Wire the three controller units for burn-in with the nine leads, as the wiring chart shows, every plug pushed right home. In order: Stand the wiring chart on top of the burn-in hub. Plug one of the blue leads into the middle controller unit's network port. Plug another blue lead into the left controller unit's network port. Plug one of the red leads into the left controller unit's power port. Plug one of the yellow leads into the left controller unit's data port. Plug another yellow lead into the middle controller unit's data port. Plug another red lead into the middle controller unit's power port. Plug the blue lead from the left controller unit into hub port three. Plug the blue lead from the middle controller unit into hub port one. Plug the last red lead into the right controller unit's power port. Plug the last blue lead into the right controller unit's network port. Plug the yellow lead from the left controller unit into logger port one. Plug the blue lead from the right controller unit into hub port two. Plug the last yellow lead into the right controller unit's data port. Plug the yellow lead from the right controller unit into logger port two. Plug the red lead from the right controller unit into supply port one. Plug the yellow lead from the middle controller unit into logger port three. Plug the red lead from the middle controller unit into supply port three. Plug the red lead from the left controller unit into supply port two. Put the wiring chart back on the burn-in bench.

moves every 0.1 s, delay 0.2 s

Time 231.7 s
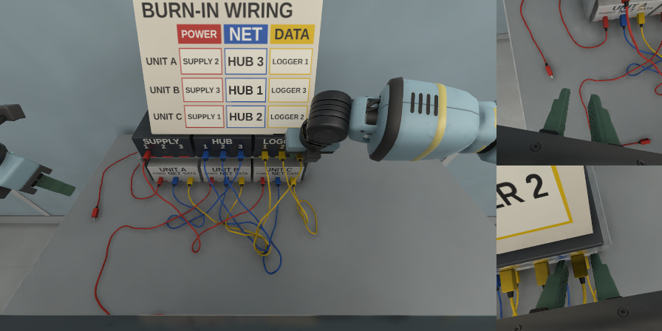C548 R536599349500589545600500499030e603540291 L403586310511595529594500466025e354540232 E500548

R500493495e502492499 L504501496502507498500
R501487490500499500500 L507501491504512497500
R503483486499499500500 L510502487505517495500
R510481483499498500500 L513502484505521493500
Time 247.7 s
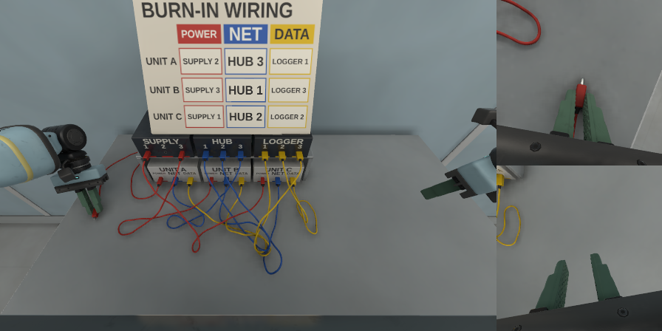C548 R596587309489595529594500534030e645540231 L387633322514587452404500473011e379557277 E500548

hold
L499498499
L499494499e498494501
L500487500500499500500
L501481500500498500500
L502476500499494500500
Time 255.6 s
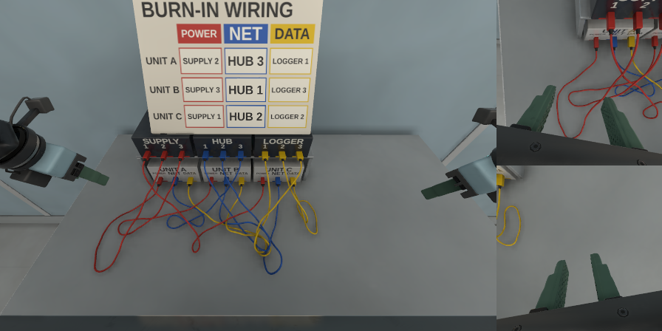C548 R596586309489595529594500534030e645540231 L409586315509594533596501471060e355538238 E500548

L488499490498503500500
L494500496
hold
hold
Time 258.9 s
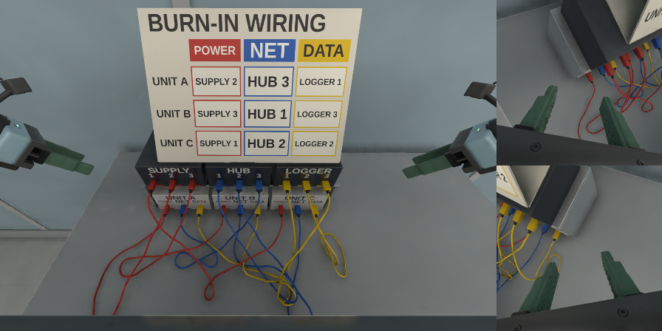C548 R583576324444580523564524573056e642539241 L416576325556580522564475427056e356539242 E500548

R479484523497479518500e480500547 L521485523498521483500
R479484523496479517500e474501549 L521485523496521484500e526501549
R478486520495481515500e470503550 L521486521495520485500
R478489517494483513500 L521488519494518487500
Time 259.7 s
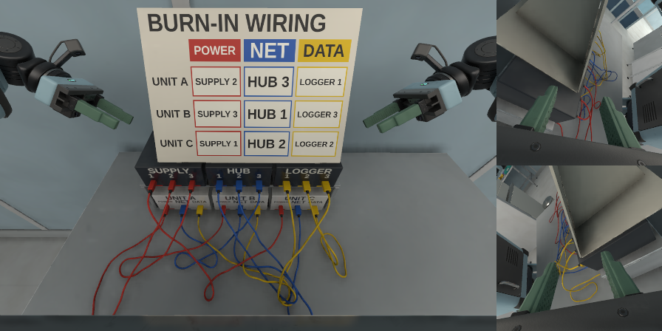C548 R566565340416549478505549587056e621541277 L433566341584549476504451413056e379542278 E500548

L504499500
R499499500 L501499500500500500500
hold
hold
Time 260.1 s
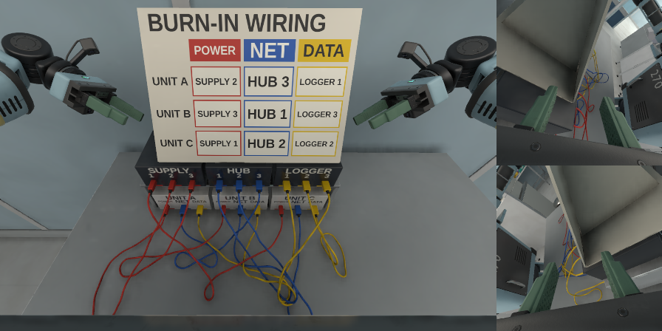C548 R563565340415546474501550587056e619543279 L436565342585546473499450413056e380542280 E500548

R496500500 L504500500
R491500500 L510500499
R484500500 L517500499
R478500500 L522500500e504506504
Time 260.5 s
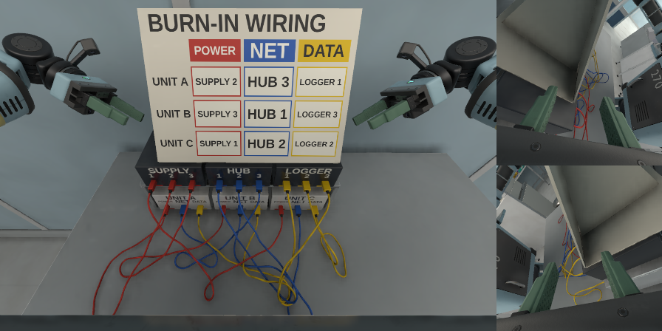C548 R561565340415546474501550587056e619543279 L437565342585546473499450413056e381543281 E500548

R474500500e494507505 L525500500e506509505
R473500500 L526500500e507509505
R474499500 L526499500
R477500500 L524501499
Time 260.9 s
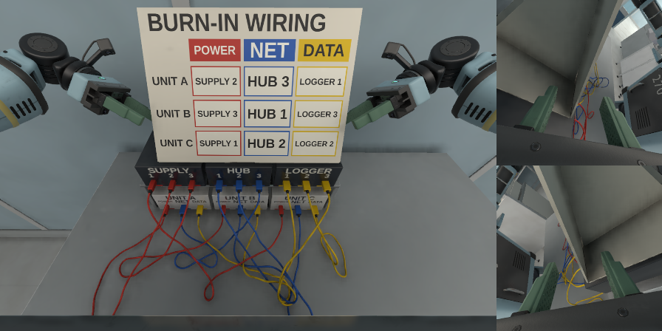C548 R551565340415546474501550587056e617545281 L447565342585546473499450413056e383545282 E500548

R482500500 L518500499
R488500500 L511500500
R495500500 L505500500
hold
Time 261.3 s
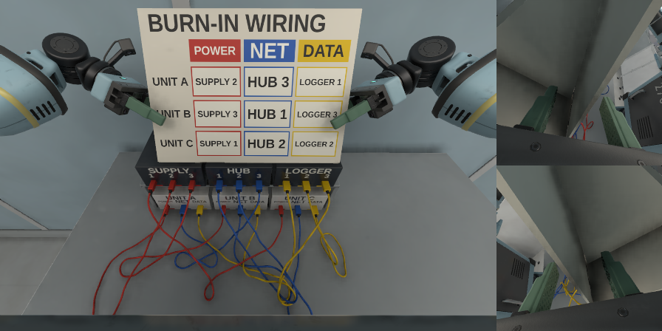C548 R542565341415546474501550587056e614546283 L457565341585546473499450413056e385547284 E500548

R500500500
R500500500500500500460 L500500500500500500460
R500500500500500500460 L500500500500500500460
R500500500500500500460 L500500500500500500460
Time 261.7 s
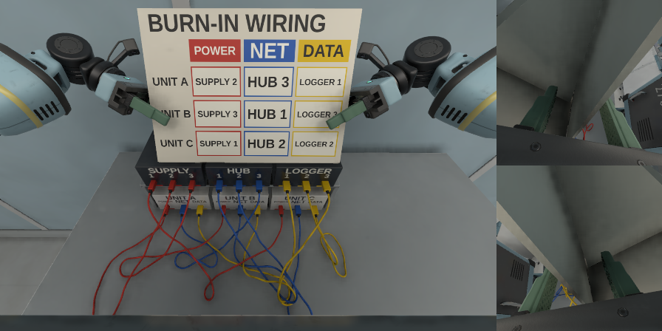C548 R541565341415546474501550587056e614546283 L457565341585546473500450413056e385547284 E500548

R500500500500500500465 L500500500500500500460
hold
hold
hold
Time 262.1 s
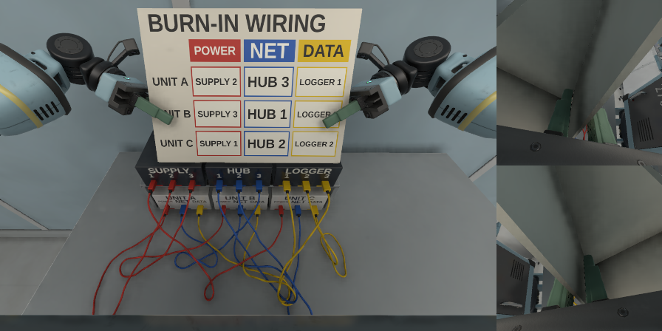C548 R541565341415546474501550587003e614546283 L457565341585546473499450414003e385547284 E500548

hold
R500499500 L500499500
R500497500 L500497500
R500495499 L500495499
R500493498 L500493498
R500492498 L500492498
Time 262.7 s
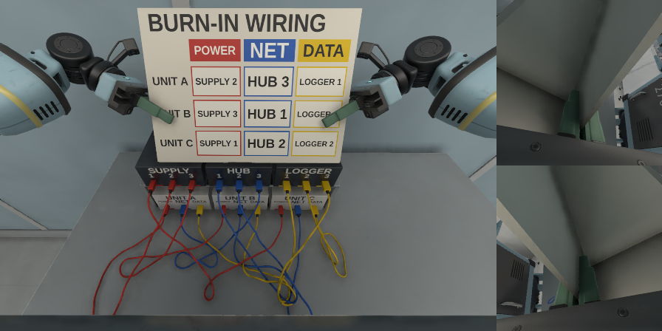C548 R541565340415546474501550587003e614546283 L457565341585546473500449414003e385546284 E500548

R500492498 L500492498
R500492498 L500492498
R500493498 L500493498
R500495499 L500494499
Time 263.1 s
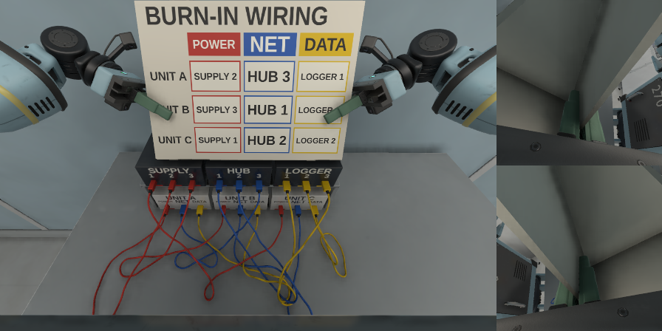C548 R541561340415546474501550587003e615545283 L457561340585546473500450414003e385545284 E500548

R500497500 L500496499
R501498500 L500498500501500500500
hold
hold
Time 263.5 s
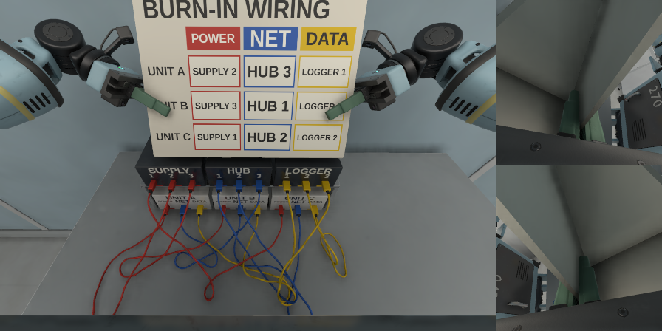C548 R541559339415546474500550587003e615544283 L457559340585546473500450414003e385544284 E500548

R500500500
B499498500
B497495500
B495491500
B493488500
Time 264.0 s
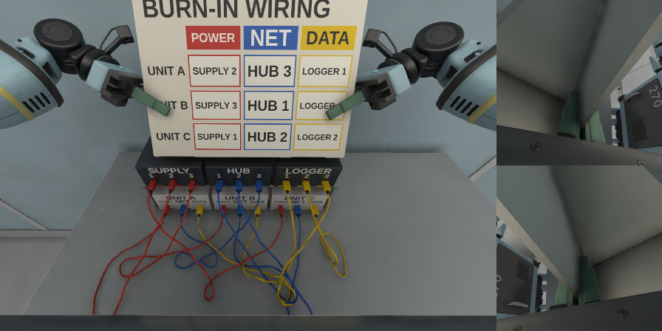C548 R541559339415546474501550587003e615544282 L458559340585546473499450414003e385544283 E500548

L501499499 B491485500
B489481500
B487478500
B486476500
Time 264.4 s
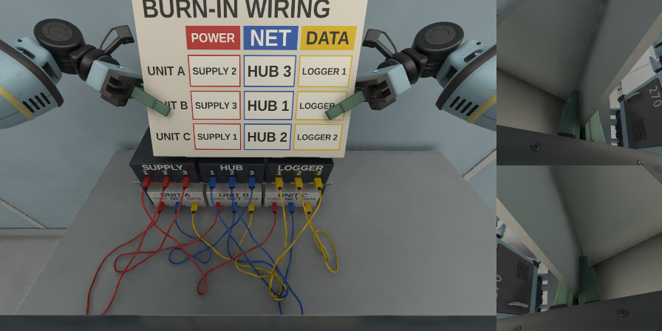C548 R541559339415546474501550587003e616544282 L457559340585546473499450414003e386544283 E500548

B484473500
B483471500
B482469500
B480466500
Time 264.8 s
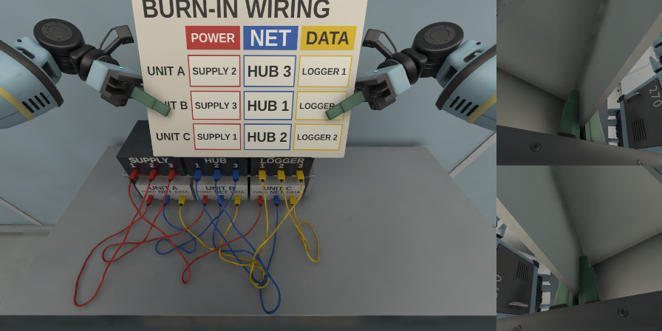C548 R541559339415546474501550587003e617544282 L457559340585546473499450414003e386544283 E500548

B479465500
B479464500
B479463500
B478462500
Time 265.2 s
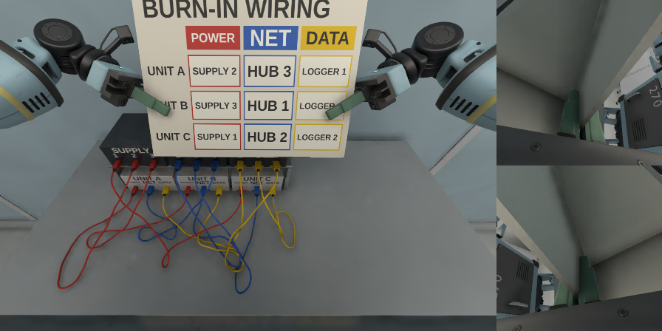C548 R541559339415546474501550587003e617544282 L457559340585546473500450413003e387544283 E500548

B477462500
B478462500
B478462500
B478463500
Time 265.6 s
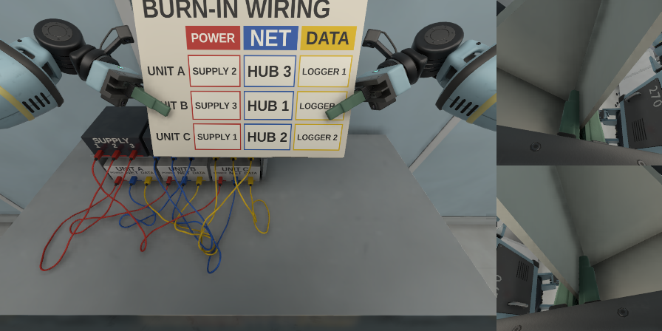C548 R541559339415546474501550587003e617544282 L457559340585546473500450413003e387544282 E500548

B479464500
B480465500
B481467500
B482469500
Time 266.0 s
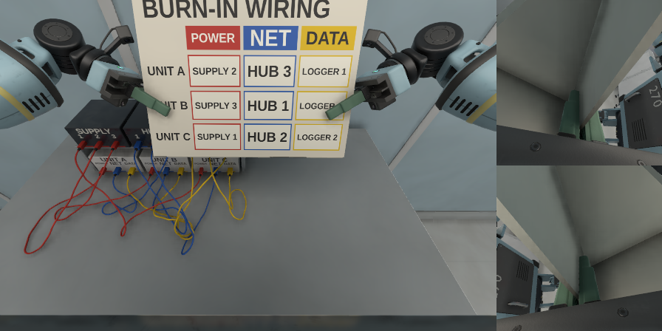C548 R541559339415546474501550587003e617544282 L457559340585546473500450413003e386544283 E500548

B483471500
B484474500
B486476500
B488479500
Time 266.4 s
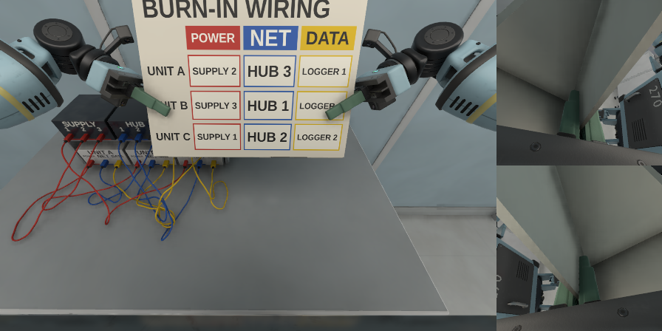C548 R541559339415546474500550587003e615544283 L457559340585546473500450413003e384544284 E500548

B490482500
B491485500
B493489500
B495492500
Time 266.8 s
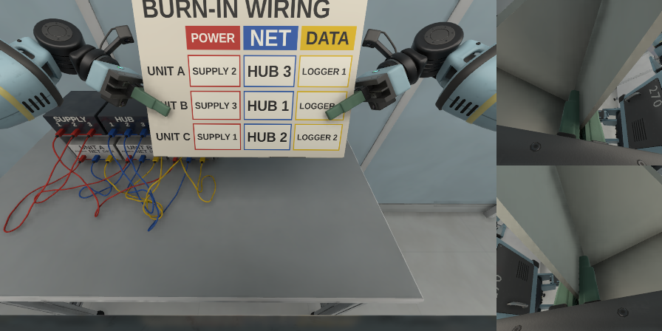C548 R541559339415546474500550587003e615544282 L457559340585546473500450413003e385544283 E500548

B498496500
hold
hold
hold
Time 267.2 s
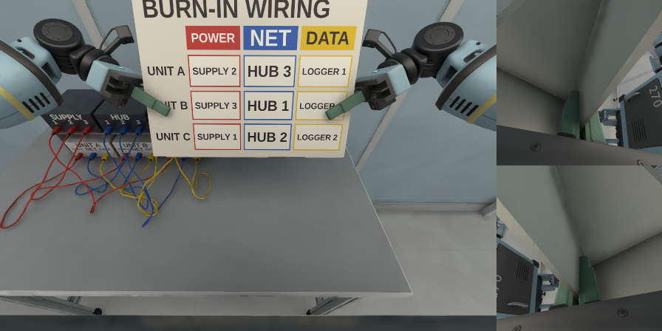C548 R541559339415546474500550587003e615544283 L457559340585546473500450413003e384545284 E500548

hold
hold
hold
hold
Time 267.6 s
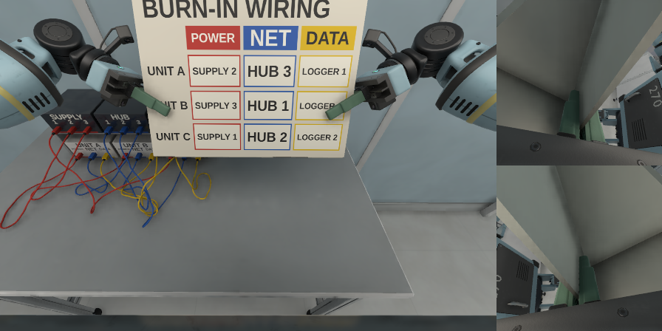C548 R541559339415546474501550587003e615544283 L457559340585546473500450413003e385544284 E500548

R500500496 L500500496
R500501490 L500501490
R500503482 L499503482
R499504475 L499504475
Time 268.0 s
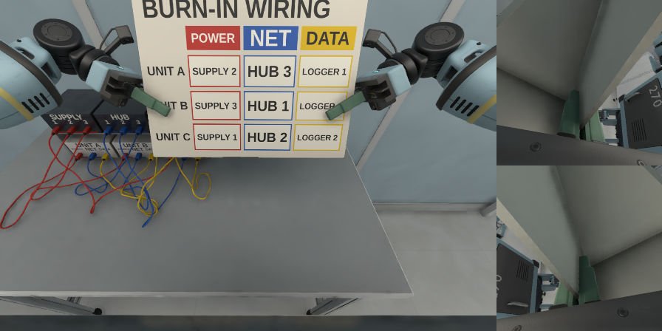C548 R541559338415546474501550587003e617544281 L458559339585546473500450413003e383545282 E500548

R500505467 L499505467
R500506459e525502473 L498507460e475502473
R500510455e525501470 L498511455e474502469
R500514454e523503469 L498515454e476504468
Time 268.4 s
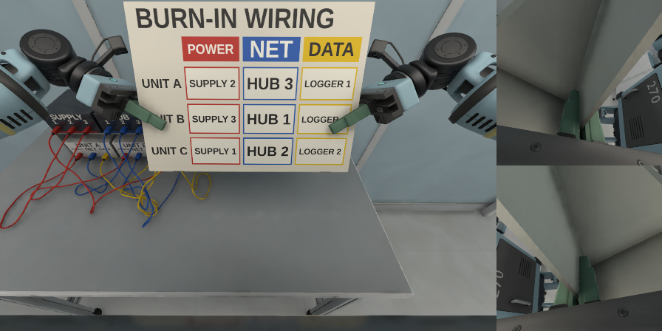C548 R541562326415546474501550587003e626546272 L457562326585546473500450413003e373547273 E500548

R500521457499500501500e520506471 L498521458e480505470
R501526462e516506473 L498527463e483506473
R501532467e512508477 L498534468499500500500e487508476
R501537472e509509481 L498538472e490508478
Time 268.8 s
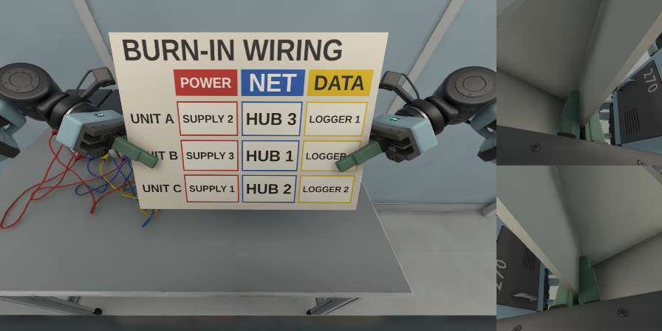C548 R540570306415546475501550587003e635548259 L457569307585546473500450413003e364549259 E500548

R501542476499500501500e506511485 L498542478e494509484
R501543481498500501500e503512489 L498544482e496511489
R501542485e501512494 L498544486499500500500e498511492
R501539489 L498541490
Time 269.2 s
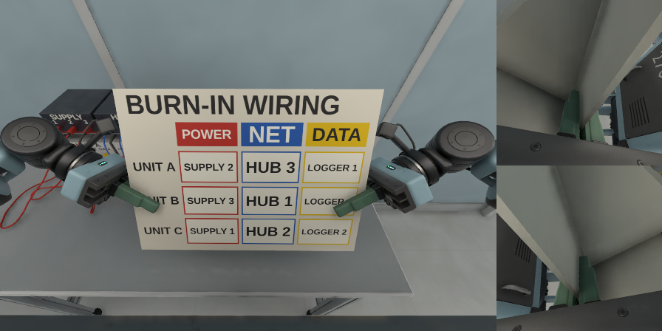C548 R540587295415546474501551586003e638553252 L457586295585546472499449414003e361553252 E500548

R501536494499499501500 L498537495
R501532498 L498533498
R501525502 L498527503500500500500
R501519506499499500500 L498521507
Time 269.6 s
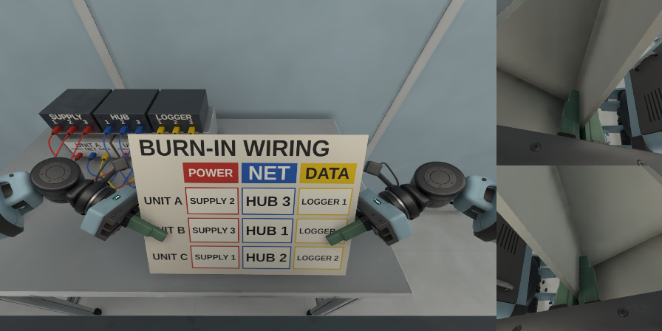C548 R540604291415546473501552585003e637558252 L457603291585545472499448415003e362559251 E500548

R501513510 L498514511
R501509514 L498509515
R501505518 L499504519
R501502520e491502515 L499503522
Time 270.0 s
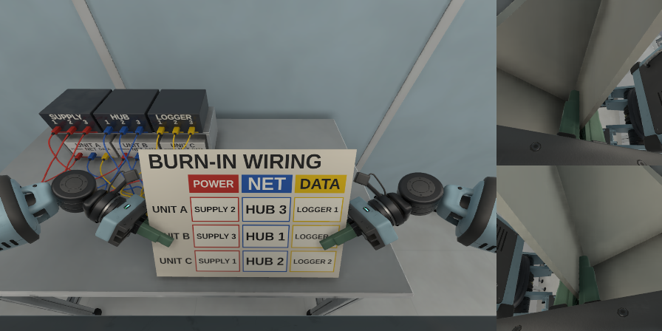C548 R540611294415546473501552585003e634562255 L457611294585545472499447415003e364562255 E500548

R501501521e491501515 L499503523500500500500
R501501520499499500500e491502514 L499503521
R500501517500499500500 L499503518501500500500
R500501514500499500500 L498502515501500500500
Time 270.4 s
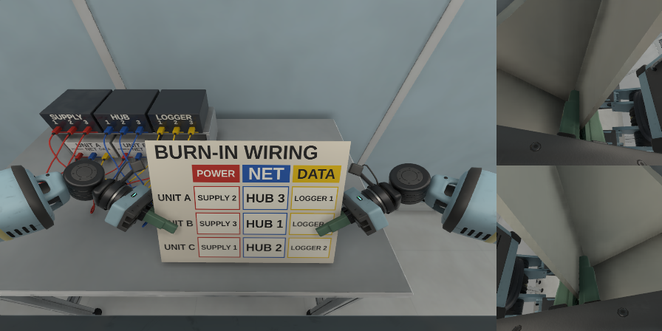C548 R540612303415545474501552586003e631563261 L457612303585545472500448415003e368564260 E500548

R500500510500499500500 L499502511501500500500e505499507
R501500506500499500500 L499502508501500500500e503498505
R501500503500499500500 L499502505501500500500
L499502503
